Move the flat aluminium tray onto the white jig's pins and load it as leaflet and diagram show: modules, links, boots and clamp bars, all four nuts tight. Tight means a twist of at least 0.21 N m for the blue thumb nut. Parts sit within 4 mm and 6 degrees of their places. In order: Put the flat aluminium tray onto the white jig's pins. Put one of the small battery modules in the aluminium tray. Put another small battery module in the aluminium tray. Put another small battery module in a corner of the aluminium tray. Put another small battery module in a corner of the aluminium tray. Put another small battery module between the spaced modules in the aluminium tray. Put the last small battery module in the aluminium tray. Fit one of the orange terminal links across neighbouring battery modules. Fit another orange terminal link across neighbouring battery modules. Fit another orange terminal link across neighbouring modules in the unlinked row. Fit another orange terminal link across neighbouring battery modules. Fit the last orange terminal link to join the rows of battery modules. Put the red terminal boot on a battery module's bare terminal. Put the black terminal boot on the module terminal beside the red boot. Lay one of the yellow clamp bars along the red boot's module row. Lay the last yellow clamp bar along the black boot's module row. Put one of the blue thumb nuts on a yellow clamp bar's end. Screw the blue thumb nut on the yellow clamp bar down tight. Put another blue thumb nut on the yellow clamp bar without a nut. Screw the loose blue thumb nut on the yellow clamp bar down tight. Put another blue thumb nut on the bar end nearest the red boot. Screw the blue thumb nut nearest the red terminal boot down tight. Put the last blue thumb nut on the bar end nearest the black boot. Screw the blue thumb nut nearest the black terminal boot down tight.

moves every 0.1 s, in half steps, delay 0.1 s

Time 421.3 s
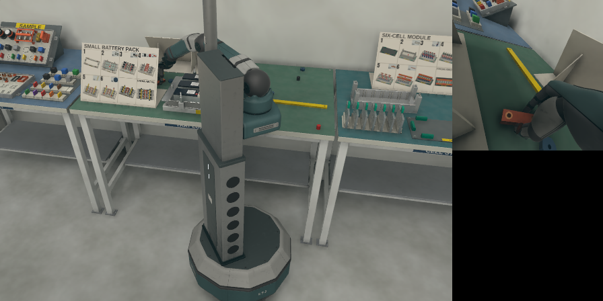C539 R400774750482598492460500592009t516528624i516561624m507543572e474684668

Rt500514496i501488496m500500497
Ri502488496m500500497
Rm500500497
Rm500500497
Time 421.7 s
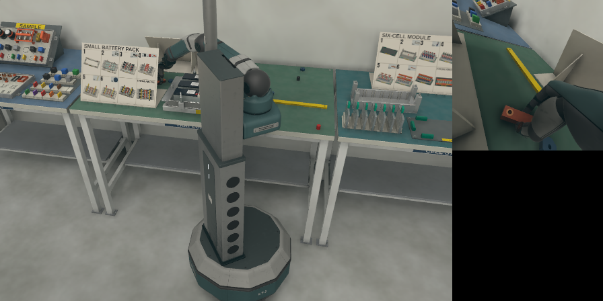C539 R401774750482598492460500592008t516529624i516561624m507544568e474684668

R500498502
R505476505t501514496i502487496m500500497
R512452510502502500500t500512497i501489497m500500497
R529440517500504500500t501510498i501491498
R545438523500508500500t500505499i500495499m500501498
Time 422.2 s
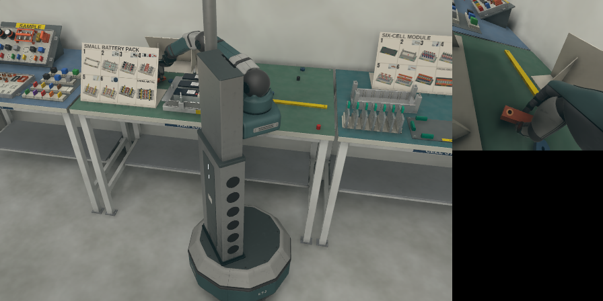C539 R402769752481598492461500592008t516529624i516561625m507544565e475680668

R559438524500510500500
R571438520500510500500i501493498
R576438505500510500500
R577438490500508498500t500508498i501492497
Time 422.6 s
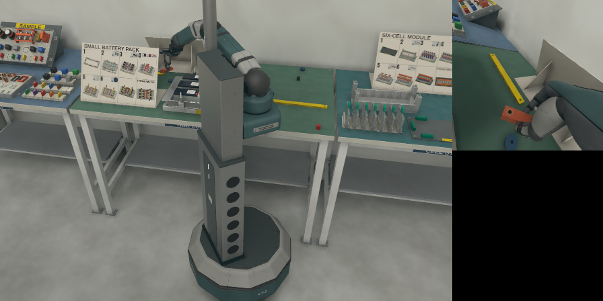C539 R416754757480598494468499595009t516529624i515561625m507545563e484662667

R577436474500506498500t500509498i501491497
R576438460500506498500t501511497i502489497
R579442451498506498500t501513496i502488496
R581448451498506498500t501514496i502487496
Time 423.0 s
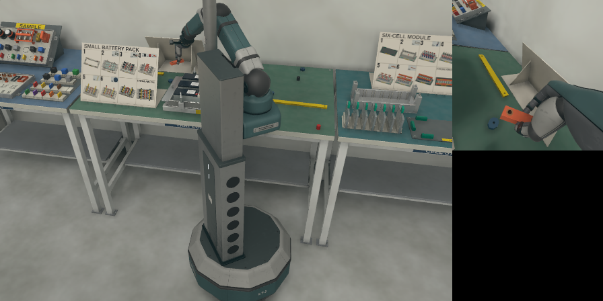C539 R433741750480598496473499596009t516529624i516561625m507545563e494642659

R585462452498508498500
R591476453498510498500t500515496i502485495
R596488457498510498500
R598496458500512498500
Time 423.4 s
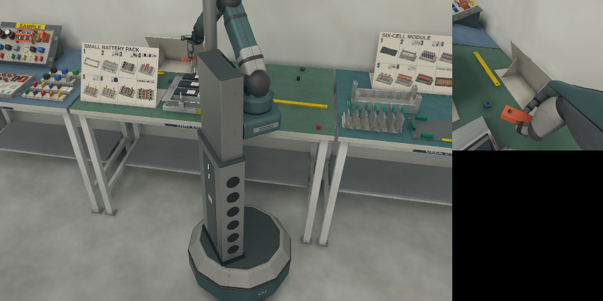C539 R451733740480598497480499598008t516529624i515561625m507545563e504629649

R596500458500512498500
R591500462498512498500
R576502468498510498500
R555502478498508498500
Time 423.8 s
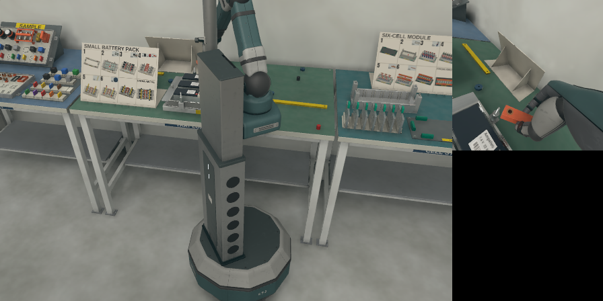C539 R471733731480598499489499599008t516529624i515561625m507545563e512623642

R529500491t500512497i502488496
R510500498t500510498i502489497
Rt500506499i501494499
hold
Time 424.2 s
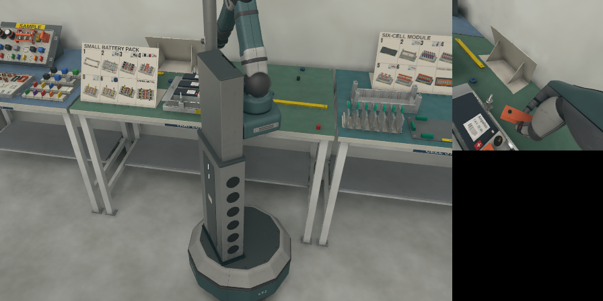C539 R476733729481598498491500600009t516529624i516561625m507545563e513622641

Ri501493498 B499500499
Rm500500501 B494500493
B483500480
R500498500 B470501466
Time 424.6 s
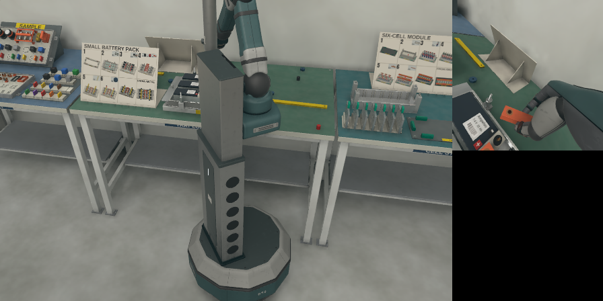C539 R477733729481598498493500600009t516529624i516561626m507545563e511622640

R500498498 B459502453
B450503443
B443503435
R500500500 B438504430
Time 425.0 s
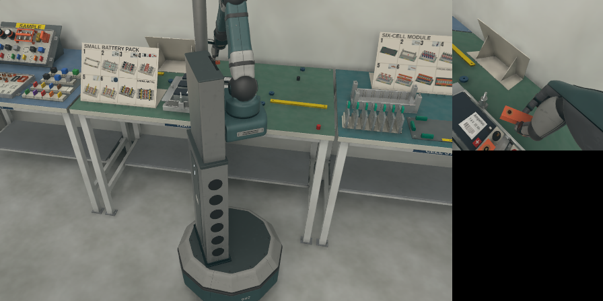C539 R480733727481598501506500600009t516528624i516561625m507545564e503622634

B436504427
B437504429
B440504432
B445503437
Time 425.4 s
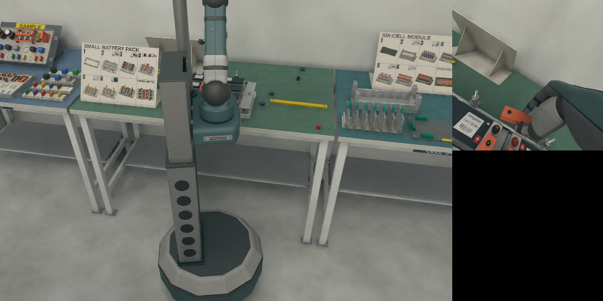C539 R483733722482598506530500595009t516528624i516561625m507545564e481622626

B452503447
B462502457
R503500500 B474501471
B486501485
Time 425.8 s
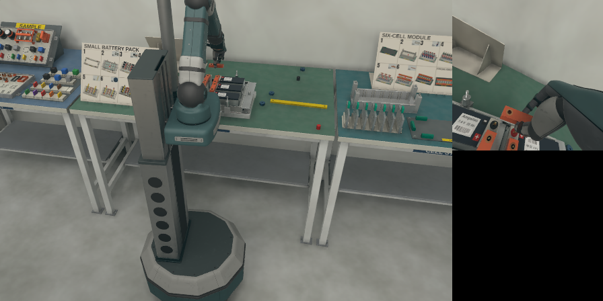C539 R484733719483598508544500590009t516528624i516561625m507545564e469622624

R500500500
hold
hold
hold
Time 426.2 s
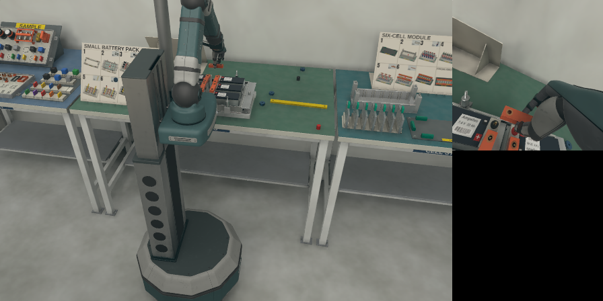C539 R484733719483598508545500589009t516528624i516561625m507545564e469622624

hold
R490514498504498499500 B500500500
R480528496507496499500
R479530495507496499500
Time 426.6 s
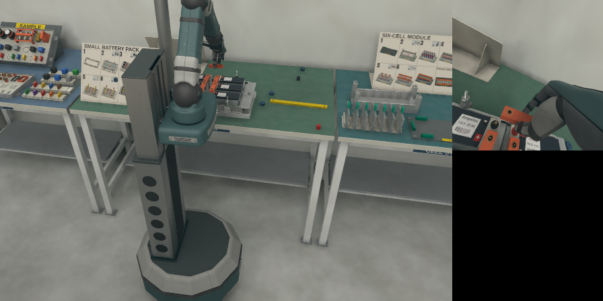C539 R483736718484598510544498590009t516528624i516561625m507545564e468622626

R483524496504496499500
R490514498503498500500
R496504498
hold
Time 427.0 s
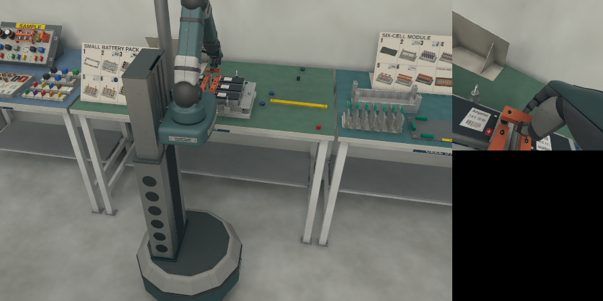C539 R480740718484598513543495590009t516528624i516561625m507545564e468623628

hold
R503504500503500500500
R504508502504502499500
R504510502
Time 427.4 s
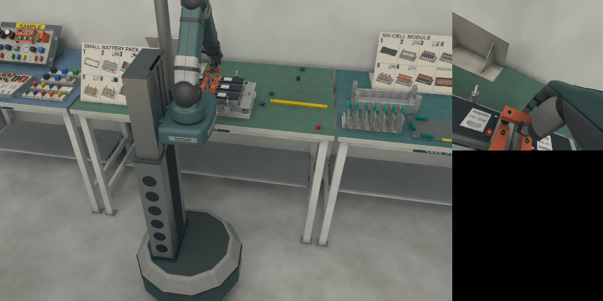C539 R480740718484598514543494590009t516528624i516561625m507545564e468624628

R501510501
R500512500500500500500
R499514499
R499516499
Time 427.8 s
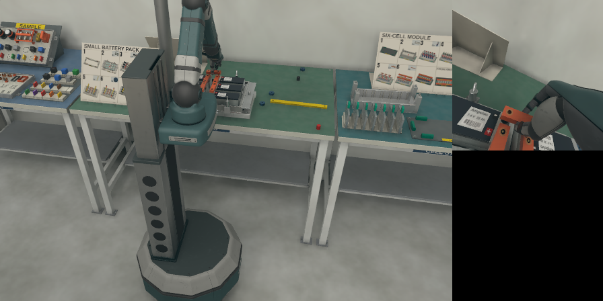C539 R480743718484598515543493590009t516528624i516561625m507545564e469625630

R500518500
hold
hold
R499500499
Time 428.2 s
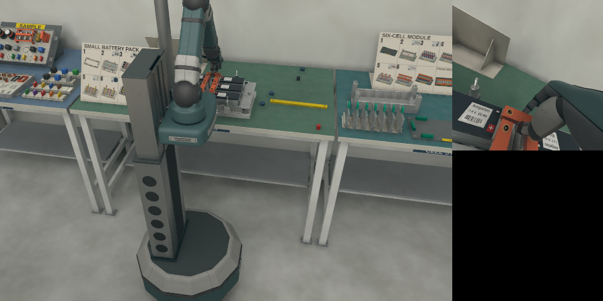C539 R480746719484598515543493590009t516529624i516561625m507545564e469626632

hold
Rt501504499i500495499
Rt500501500i500498500
Rt500499500i500501500
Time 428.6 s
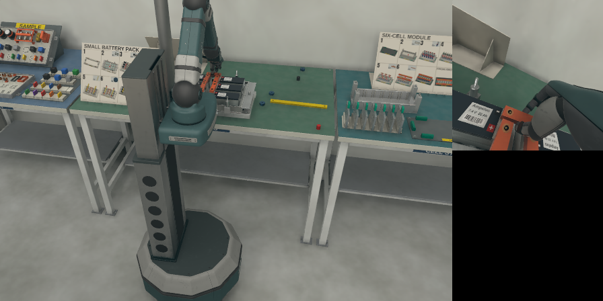C539 R480746718484598515543493590009t516529624i515562626m507545564e469626632

Rt500496500i500503500
Rt500495500i500504500
Ri500503500
Rt500499500i500504500m500500502
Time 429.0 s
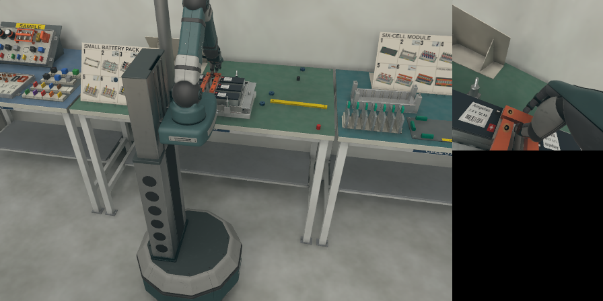C539 R480746718484598515543493590014t515526624i515565626m507545564e469626632

Ri500502499m500501504
Rt500501500m500500505
hold
R501496499t500499500i500502500m500498505
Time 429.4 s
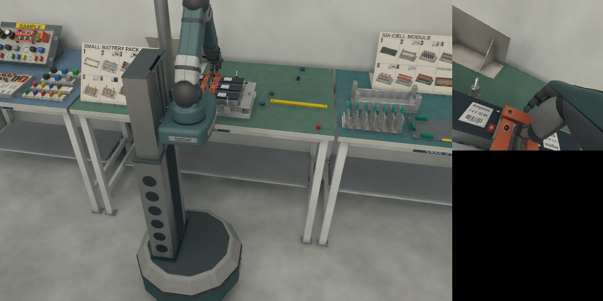C539 R480746718484598515543493590017t515525624i515568625m507545568e469626632

R510474493
R521456484499504499500m499499504
R549470464497508497500
R575494446497512494500m500501502
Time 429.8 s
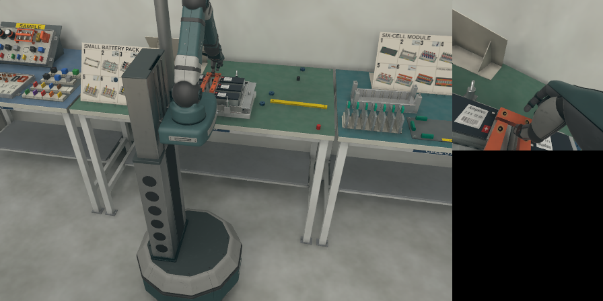C539 R482741717485598515544493589017t515524624i515570625m507543572e469624628

R588508439496514493500
R591510437495514494500
R593510435495516494500
R593510435495516494500
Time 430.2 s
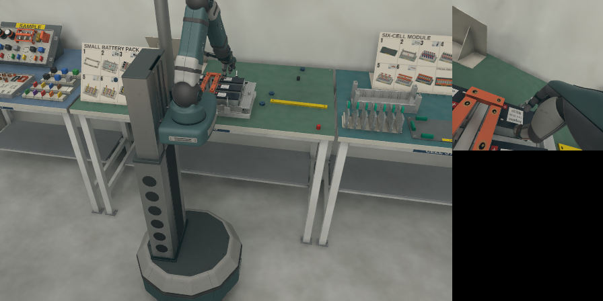C539 R500741705490599514553494585018t515524624i515570625m507544574e474621622

R594510434495516494500
R595510436495516494500
R594510434495516494500
R596510433493516495500
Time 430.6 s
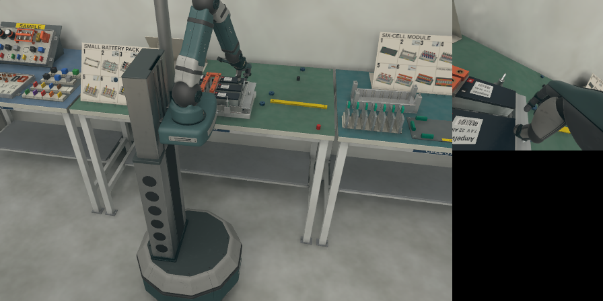C539 R521744689496599511564494577018t515524624i515570625m507544574e482621617

R596510433493516495500
R597510434493516495500
R596512433493516495500
R597512431493516495500
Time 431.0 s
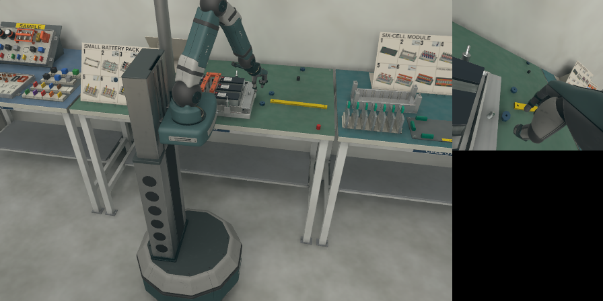C539 R541746676500600506573496569018t515524624i515570625m507544574e489622614

R596510433493516495500
R596510433493516495500
R596510433493514495500
R594510431492514497500
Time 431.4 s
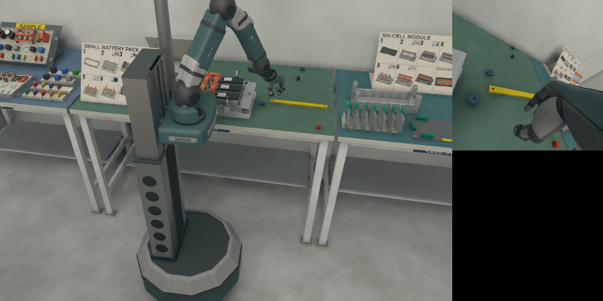C539 R558748664503600502579497561018t515524624i515570625m507544574e496624612

R594510431493514498500
R596510433493512498500
R596510433492510497500
R593510433492510497500
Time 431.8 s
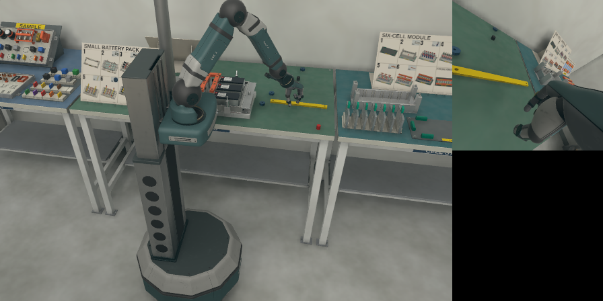C539 R581750648504600495585499552018t515524624i515570625m507544574e508630607

R587514435494510497500
R578522443494508497500
R550536463496504498500
R519544483
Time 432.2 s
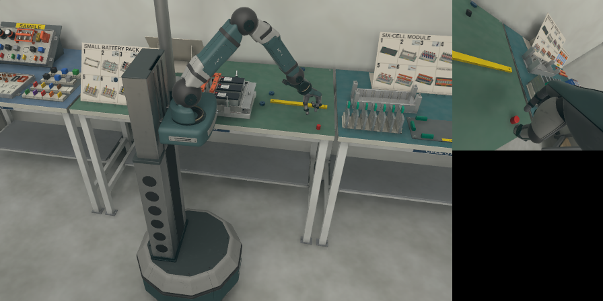C539 R598754636505599490589500546018t515524624i515570625m507544574e517637605

R505530493
hold
hold
hold
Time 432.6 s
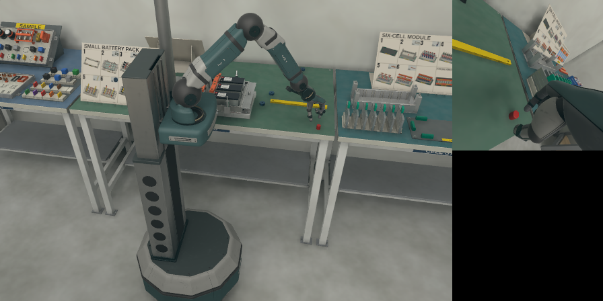C539 R600760635505599490589500546018t515524624i515570625m507544574e519639605

R512516505
R525534510
R528546510
R521546508
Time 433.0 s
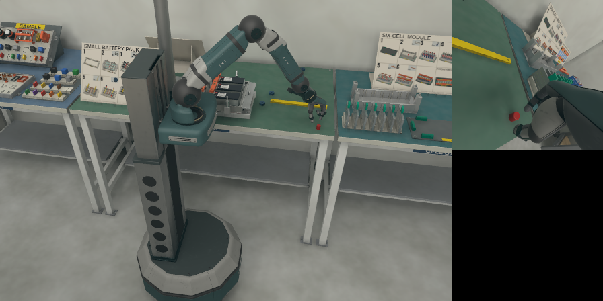C539 R603764636505599490589500546018t515524624i515570625m507544574e524645606

R511540503
R504532502
R500518500
hold
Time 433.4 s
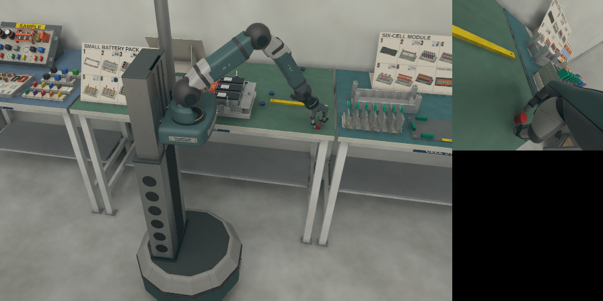C539 R605773637505599490589500546018t515524624i515570625m507544574e527651608

hold
R500500500t500505500i500495500
Ri500490500
Rt500505500i500493500
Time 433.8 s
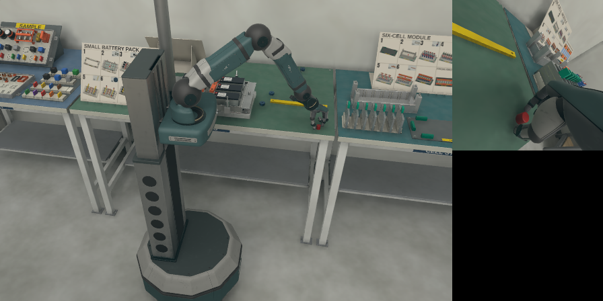C539 R605773637505599490589500546017t515524624i515569625m507544574e527651608

Rt500505500i500495500
Rt500504500i500498500
Rt500502500i500499500
Rt500503499i501495499m500500499
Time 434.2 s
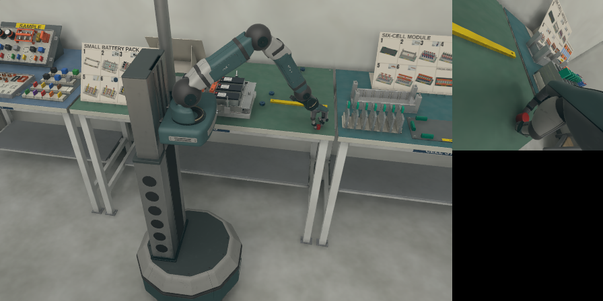C539 R605773637505599490589500546008t515530625i515562626m507544574e527651608

Rt500507497i501491497m500500497
Rt501510497i502489496
Rm500500497
Rt501511497i502490497m500500497
